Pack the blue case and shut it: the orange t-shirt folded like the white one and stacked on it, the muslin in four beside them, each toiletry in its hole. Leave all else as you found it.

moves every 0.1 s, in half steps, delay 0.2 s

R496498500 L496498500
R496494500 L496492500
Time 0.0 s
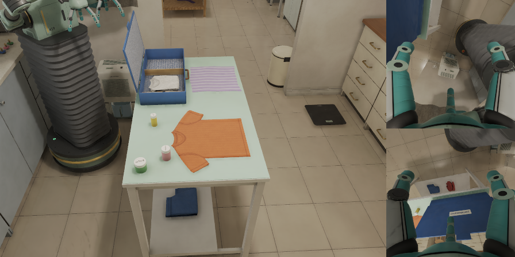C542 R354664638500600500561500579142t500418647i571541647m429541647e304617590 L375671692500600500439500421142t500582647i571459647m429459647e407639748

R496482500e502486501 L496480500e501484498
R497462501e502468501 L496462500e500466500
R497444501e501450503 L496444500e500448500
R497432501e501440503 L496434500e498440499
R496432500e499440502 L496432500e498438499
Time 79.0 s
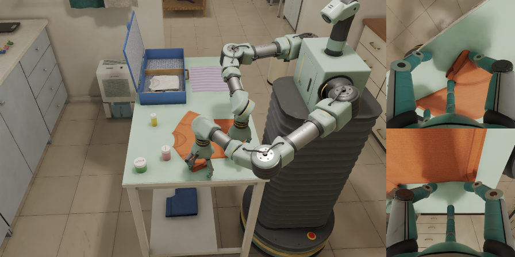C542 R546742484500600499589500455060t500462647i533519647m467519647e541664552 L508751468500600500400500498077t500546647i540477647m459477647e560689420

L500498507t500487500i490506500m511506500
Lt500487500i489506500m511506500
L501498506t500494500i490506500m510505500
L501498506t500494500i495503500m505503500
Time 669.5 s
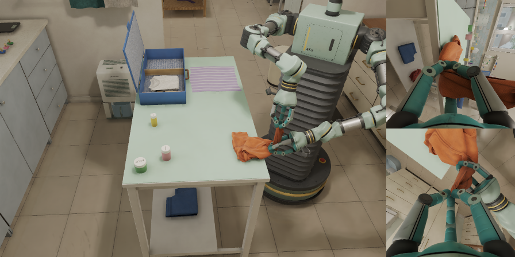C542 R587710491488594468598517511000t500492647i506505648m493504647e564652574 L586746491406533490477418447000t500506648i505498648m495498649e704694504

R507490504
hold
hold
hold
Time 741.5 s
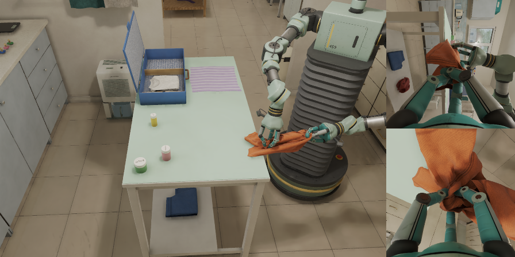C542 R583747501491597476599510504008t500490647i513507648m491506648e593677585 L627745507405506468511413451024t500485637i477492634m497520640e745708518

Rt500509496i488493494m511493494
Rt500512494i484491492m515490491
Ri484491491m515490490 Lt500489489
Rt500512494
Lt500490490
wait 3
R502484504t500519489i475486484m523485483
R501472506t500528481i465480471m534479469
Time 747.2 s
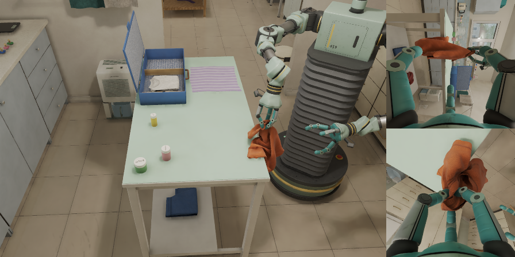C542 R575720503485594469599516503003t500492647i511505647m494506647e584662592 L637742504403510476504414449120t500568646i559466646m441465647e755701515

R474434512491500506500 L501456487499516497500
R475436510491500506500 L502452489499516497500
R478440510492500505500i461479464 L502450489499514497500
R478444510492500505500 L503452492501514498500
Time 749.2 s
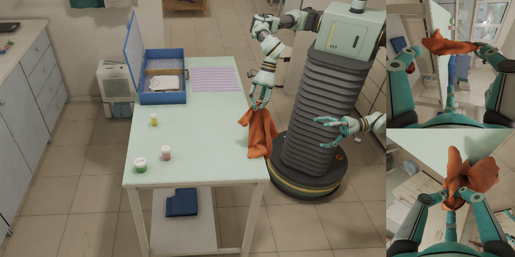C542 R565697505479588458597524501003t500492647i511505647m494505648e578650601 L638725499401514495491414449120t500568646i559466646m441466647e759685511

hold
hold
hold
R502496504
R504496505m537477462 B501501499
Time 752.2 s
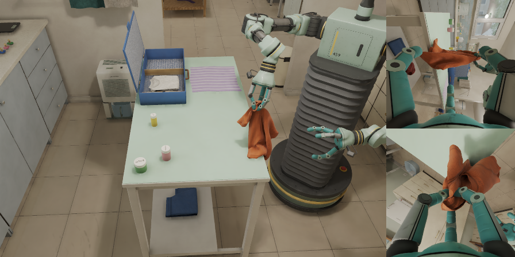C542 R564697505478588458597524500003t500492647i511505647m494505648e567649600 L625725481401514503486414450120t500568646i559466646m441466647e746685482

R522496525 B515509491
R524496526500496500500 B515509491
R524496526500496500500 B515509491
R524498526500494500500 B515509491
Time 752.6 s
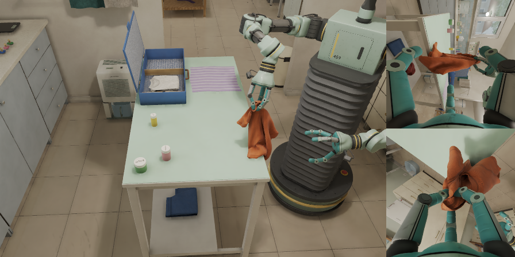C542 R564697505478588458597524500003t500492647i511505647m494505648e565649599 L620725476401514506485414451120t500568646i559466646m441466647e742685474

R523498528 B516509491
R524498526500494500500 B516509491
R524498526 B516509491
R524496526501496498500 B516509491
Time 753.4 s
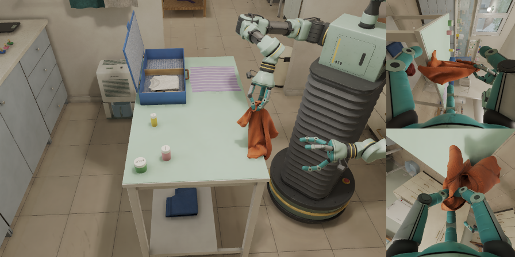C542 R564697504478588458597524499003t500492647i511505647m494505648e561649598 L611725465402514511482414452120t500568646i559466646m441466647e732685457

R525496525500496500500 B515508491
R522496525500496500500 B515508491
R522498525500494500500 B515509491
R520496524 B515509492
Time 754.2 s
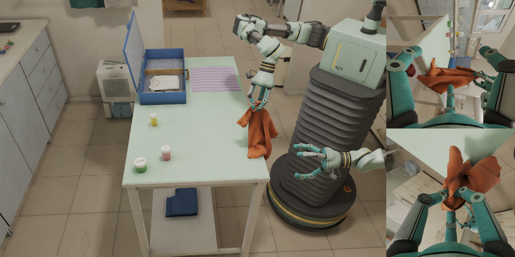C542 R564697504478588458597524500003t500492647i511505647m494505648e557649597 L602725456402514516480414453120t500568646i559466646m441466647e722685441

R521496520500496500500 B513507493
R520496522500496500500 B512507493
R518498521500496500500 B511507493
R519496519500496500500 B511506493
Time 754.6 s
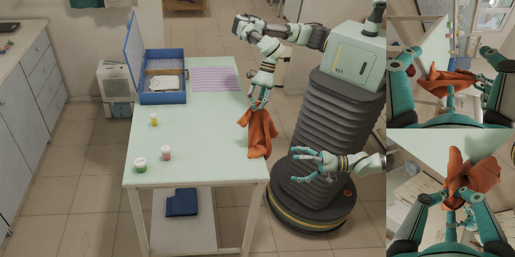C542 R564697504478588458597524500003t500492647i511505647m494505648e556649596 L597725452403514518479414453120t500568646i559466646m441466647e718685434

R518496521 B511506494
R515498517500496500500 B510506494
R515498517 B510506494
R515498517500496500500 B509505495
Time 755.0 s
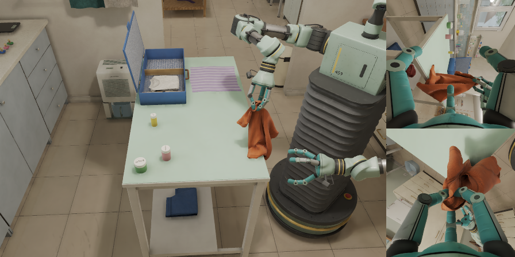C542 R564697505478588458597524500003t500491647i511505647m494505648e555649596 L594725449403514520478414454120t500568646i559466646m441466647e714685429

R514496516 B508505495
R512496515 B508504496
R512496515500498500500 B507504496
R511498512 B506504496
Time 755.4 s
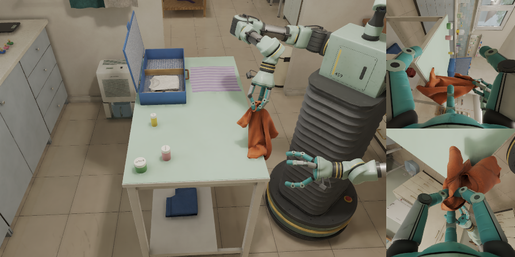C542 R564698504478588458597524500003t500491647i511505647m494505648e554649596 L590725446403514522477414454120t500568646i559466646m441466647e710685424

R511498512 B506503496
R511496509500498500500 L502496504 B506503497
R506496509 B504503498
R506498509 B503502498
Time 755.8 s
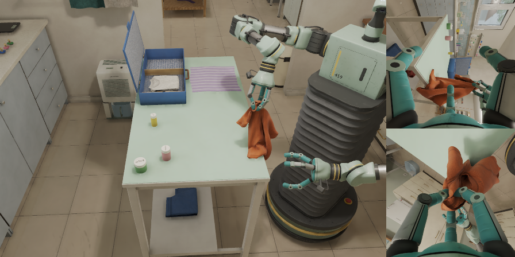C542 R564697505478588458597524500003t500491647i511505647m494505648e554649596 L588725444404514523477414454120t500568646i559466646m441466647e708685421

B503501498
R507496507 B503501498
hold
hold
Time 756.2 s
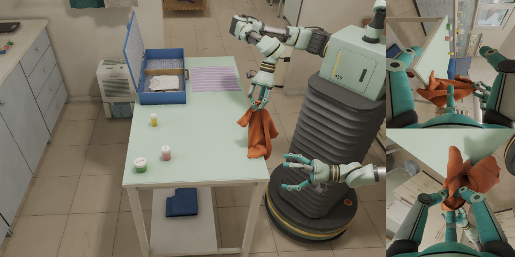C542 R564697505478588458597524500003t500491647i511505647m494505648e553649596 L587725443404514523476414454120t500568646i559466646m441466647e706685419

hold
R502496504
hold
hold
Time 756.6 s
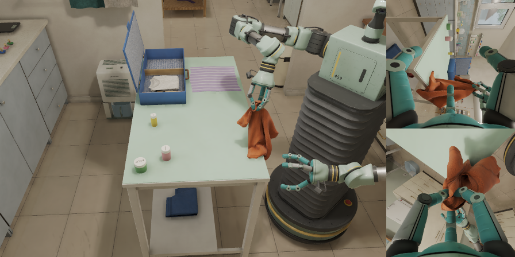C542 R564697505478588458597524500003t500491647i511505647m494505648e553649596 L586725443404514524476414454120t500568646i559466646m441466647e706685418

hold
hold
hold
hold
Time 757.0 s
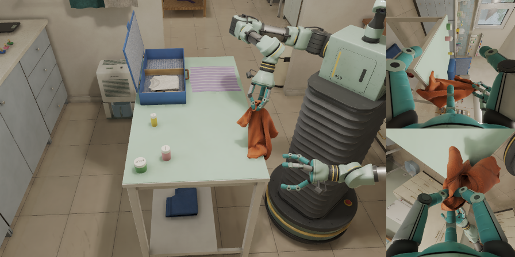C542 R564697505478588458597524500003t500491647i511505647m494505648e553649596 L586725443404514524476414454120t500568646i559466646m441466647e706685418

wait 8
R500494500503500499500 L505498515500506500500t500505500i505497500m496498500
R497490498504500498500 L508498529500512500500t500507500i507496500m494497500
R494486494507500497500 L510498544500518500500
R493484493508500498500 L511498554500524500500
R490482494511500497500 L515500563500528500500
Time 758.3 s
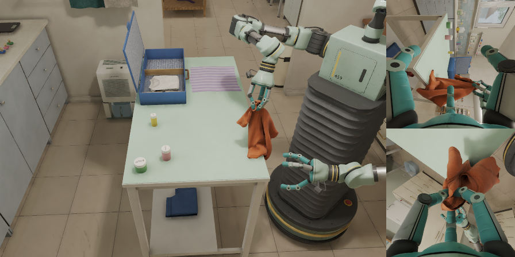C542 R564697505479589459597523500003t500492647i511505647m494505648e553649595 L587725444404514526475414455129t500573646i563464647m437464647e705685418

R490480494511500497500 L517500567500530500500
R488480493512500496500 L518502570500532500500
R488480493512500496500 L518500570500532500500
R491480492512500496500 L516500569500532500500
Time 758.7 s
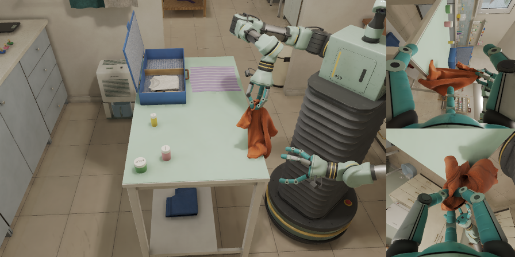C542 R562695504480591464598521501003t500492647i511505647m494505648e554646592 L589725454409514539469414459135t500575646i566462646m435462647e701680418

R491480492511500497500 L516500564500530500500
R493480493508500498500 L513500558500526500500
R493484496508500498500 L511500547500522500500
R497486498 L509500531
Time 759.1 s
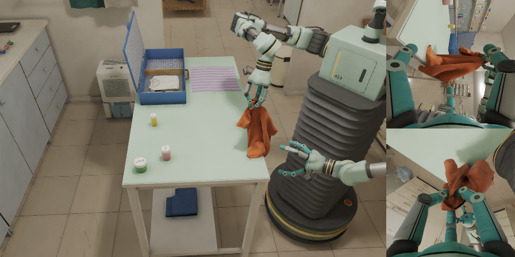C542 R560693502483594470598519503003t500492647i511505647m494505648e554643588 L591726465417514554463414465135t500575646i566462646m435462647e696676418

R500490500
L505496508
hold
hold
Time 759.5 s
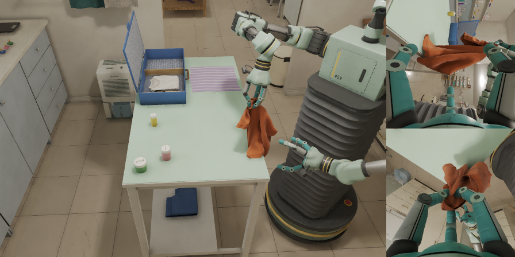C542 R559691502484595474598518503003t500492647i511505647m494505648e555641586 L593726471423514562459414468135t500575646i566462646m435462647e692674419

hold
hold
L502498501
L503498499
L503498499
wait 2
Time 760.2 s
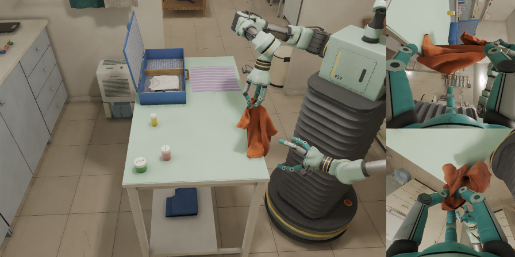C542 R559691502484595474598518503003t500492647i511505647m494505648e555641586 L593726471423514562459414468135t500575646i566462646m435462647e692674419

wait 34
L500498512t500503500i502499500m498498500
L496498521t500507500i505497500m494497500
L493498531i505497500m495497500
L489498536
R503492502 L485498540
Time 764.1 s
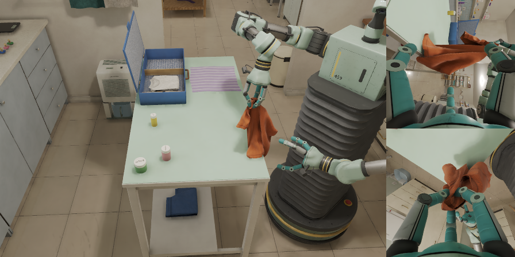C542 R559691502484595474598518503003t500492647i511505647m494505648e555641586 L593726472423514562459414468142t500579646i568461646m432460647e692675419

L484500542
L481498545501500503500
R502492501 L478498547
L475498551
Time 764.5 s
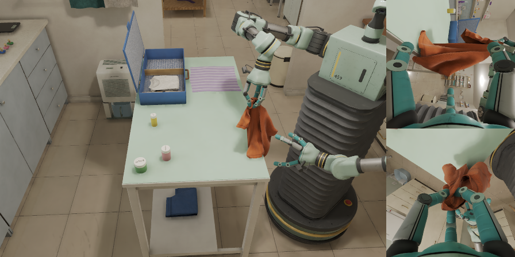C542 R559691502484595474598518503003t500492647i511505647m494505648e555641586 L590727478423514562459414468142t500582646i571459646m429459646e689677420

R503492502 L474498550
R503492502 L471498550
R503490502 L468498548
L465498549502500501500
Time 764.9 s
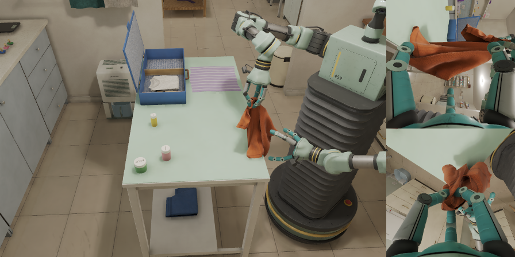C542 R559691501484595474598518503003t500492647i511505647m494505648e555641586 L586727485423513562460414468142t500582646i571459646m429459647e685682422

L460496548
R504492500 L457496546
L455496545501500503500
R504490500 L455498542
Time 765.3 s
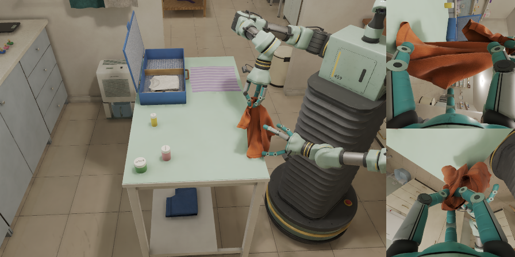C542 R559691502484595474598518503003t500492647i511505647m494505648e555641586 L580727493423512562460414468142t500582646i571459646m429459647e680687425

L453496541
L452496539
L455496538
R505490503 L457498535
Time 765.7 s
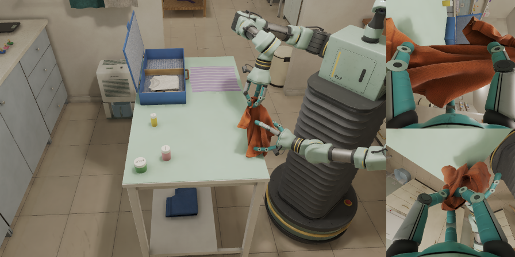C542 R559690501484595474598518503003t500492647i511505647m494505648e555640586 L572727500423511563461414467142t500582646i571459646m429459647e672691430

L460498534
R506490501 L462496531
L463496529
L465496525
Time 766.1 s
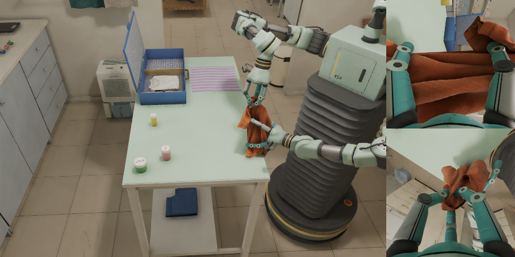C542 R559690502484595474598518503003t500492647i511505647m494505648e555640586 L564727506423511563461414467142t500582646i571459646m429459647e665692435

L469494523
R504490500 L473494521
L478496517
L487496513
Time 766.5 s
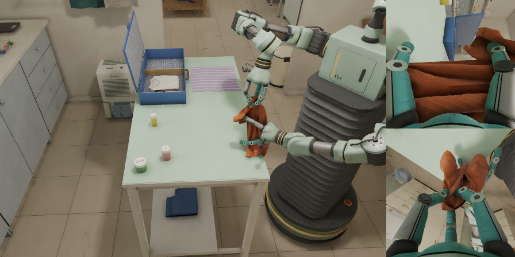C542 R559690502484595474598518503003t500492647i511505647m494505648e555640586 L558727510423511563461414467142t500582646i571459646m429459647e659693440

hold
hold
hold
L505496503502500501500
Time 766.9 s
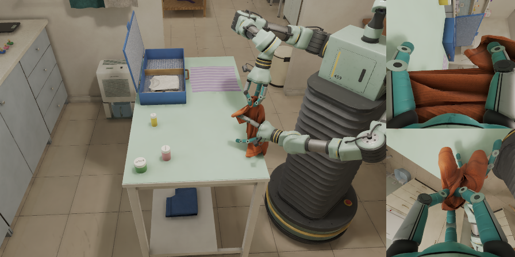C542 R559690502484595474598518503003t500492647i511505647m494505648e555640586 L554727512423511563461414467142t500582646i571459646m429459647e656692442

hold
hold
hold
Lt500499501
hold
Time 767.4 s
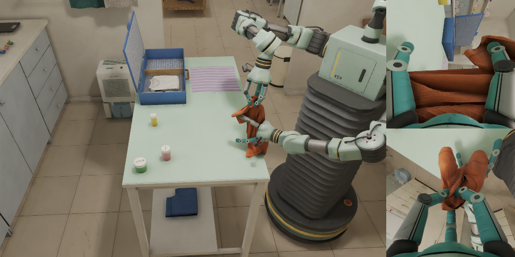C542 R559690501484595474598518503003t500492647i511505647m494505648e555640586 L554727512423510563461414467142t500582647i571459646m429459647e656692443

hold
hold
hold
hold
hold
hold
Lt500501499
hold
hold
hold
hold
hold
hold
hold
Lt500499501
hold
hold
hold
hold
hold
hold
hold
hold
Lt500500499
hold
hold
Lt500501500
hold
hold
hold
hold
hold
Lt500499500
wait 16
Lt500494500i495503500m505503500
L503496502t500487500i489506500m511506500
L502498501t500488500i489506500m510506500
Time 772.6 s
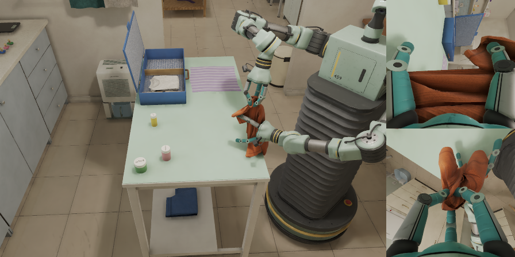C542 R559690501484595474598518503003t500492647i511505647m494505648e555640586 L554727512423510563461414467142t500581646i571459646m429459647e656692443

Lt500491500i490506500m509505500
Lt500494500i490506500m510506500
Lt500496500i490506500m510506500
Lt500495500i490506500m509506500
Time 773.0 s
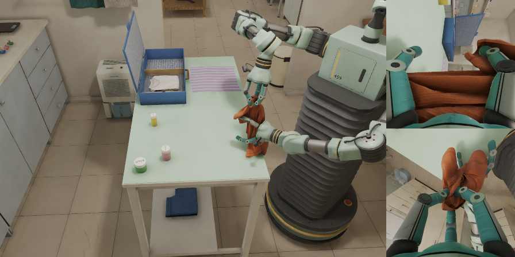C542 R559690501484595474598518503003t500492647i511505647m494505648e555640586 L554727512423510563461414467118t500567647i557467647m442466647e656692443

Lt500494500i490506500m510506500
Lt500492500i490506500m510506500
Lt500491500i490506500m510505500
Lt500491500i490506500m510506500
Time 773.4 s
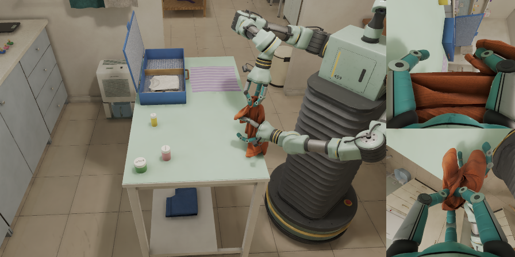C542 R559690501484595474598518503003t500492647i511505647m494505648e555640586 L554727512423510563461414467094t500560647i545474647m454474647e656692443

Lt500491500i489506500m511506500
Lt500492500i489506500m511506500
Lt500488500i489506500m511506500
Lt500488500i491505500m510506500
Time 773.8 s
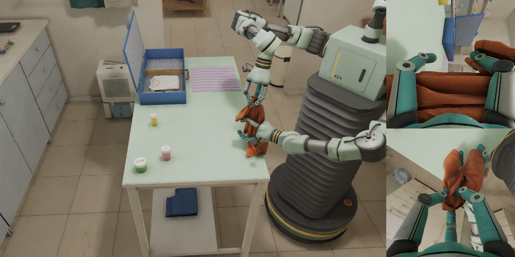C542 R559690501484595474598518503003t500492647i511505647m494505648e555640586 L554727512423510563461414467068t500549647i533481647m466481647e656692443

Lt500488500i495503500m505503500
Lt500488500i496502500m504502500
Lt500499500i497501499m503502499
Lt500487495i480511491m520512491
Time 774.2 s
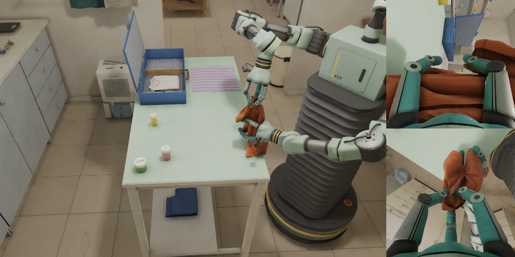C542 R559690501484595474598518503003t500492647i511505647m494505648e555640586 L554727512423510563461414467043t500534647i524486647m476486647e656692443

Lt500476489i468519480m532519480
Lt500473487i467519477m532519476
Lt500486494i482510489m517509489
L503496502t500499502i489501497m511501497
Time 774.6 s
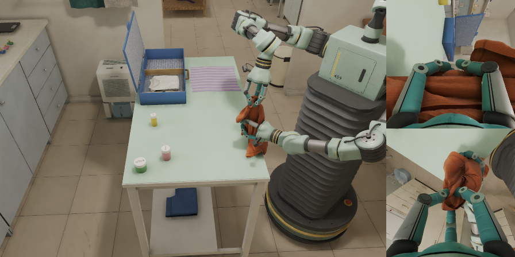C542 R559690501484595474598518503003t500492647i511505647m494505648e555640586 L554727512423510563461414467002t500514640i507500638m494500638e656692443

Lt500503503i494498501m506498501
L501498503t500504503i496497502m505497502
L501498503t500501502i495498501m506498501
L501498503t500501502i495499501m505499501
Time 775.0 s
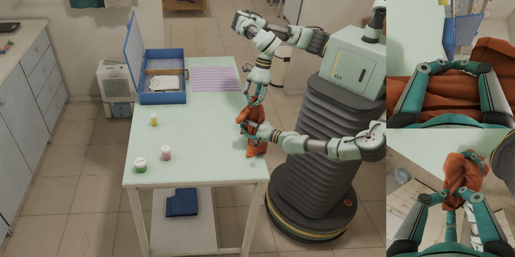C542 R559690501484595474598518503003t500492647i511505647m494505648e555640586 L554727512423510563461414467003t500514642i507500641m493501641e655692443

L501498503t500501502i496499501m503499501
L499500502t500502502i497499501m502499501
Li498499500m502498500
L499500502t500501501i498499500m502499500
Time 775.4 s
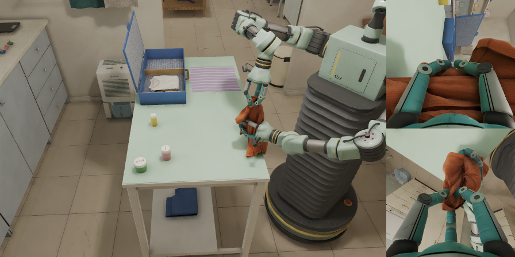C542 R559690501484595474598518503003t500492647i511505647m494505648e555640586 L553727512423510563461414467005t500516645i508498645m493498645e655692443

L499498502
L499498502i499499500
L499498502
hold
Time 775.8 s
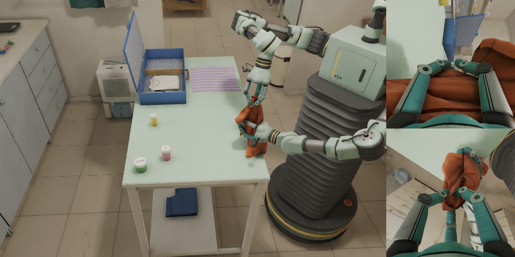C542 R559690501484595474598518503003t500492647i511505647m494505648e555640586 L552728512423510563461414467006t500518646i508497646m493497646e654692444

L501498503m500499500
L501498503i499499500
L499500502t500501500
hold
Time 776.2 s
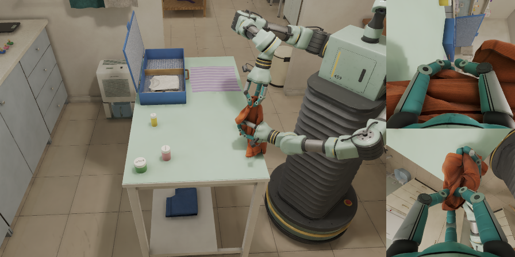C542 R559690501484595474598518503003t500492647i511505647m494505648e555640586 L552728512423510563461414467007t500518646i508497646m493497646e653691445

hold
L502498501
hold
L502498501
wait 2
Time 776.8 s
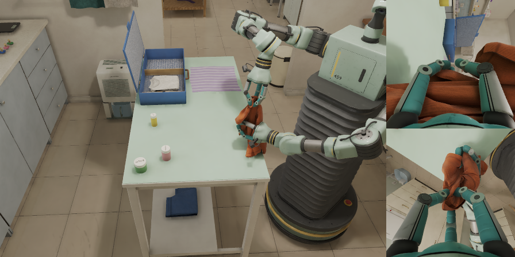C542 R559690501484595474598518503003t500492647i511505647m494505648e555640586 L551729512423511563461414467008t500519646i508496646m493496646e652691445

L503496502
hold
hold
hold
hold
L506496501
L506494501
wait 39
Lt500497499i496502498m505502498
Lt500487494i484509489m517509489
Lt500477487i473515477m528516477
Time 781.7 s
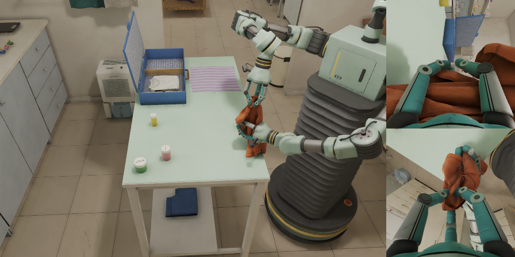C542 R559690501484595474598518503003t500492647i511505647m494506648e555640586 L551729512423510563461414467008t500518646i507496646m493496646e652691445

Lt500475484i467517469m532517468
hold
hold
hold
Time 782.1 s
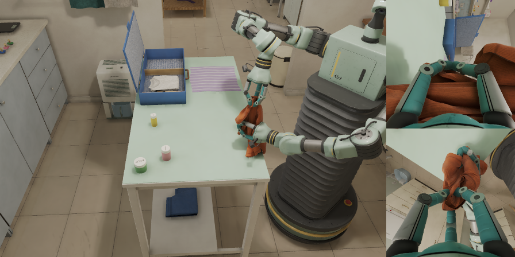C542 R559690501484595474598518503003t500492647i511505647m494506648e555640586 L551729512423510563461414467000t500510642i505500644m496500644e652691445

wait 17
L509496496
L514494490
R506494499 L516492482
L518492478
R508494498 L519492477
R509494496 L522492476
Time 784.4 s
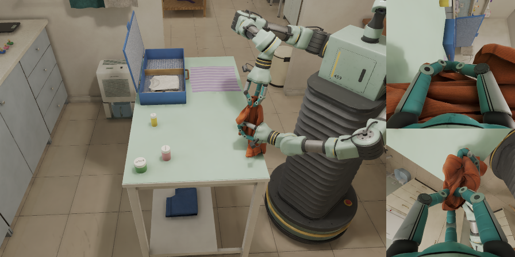C542 R559690501484595474598518503003t500492647i511505647m494506648e555640586 L552728511423510563461414467000t500509642i505500644m496500644e653691444

R512496496 L524494473
R513496494 L527494472
R517496492 L529496473
R519498488 L531496472
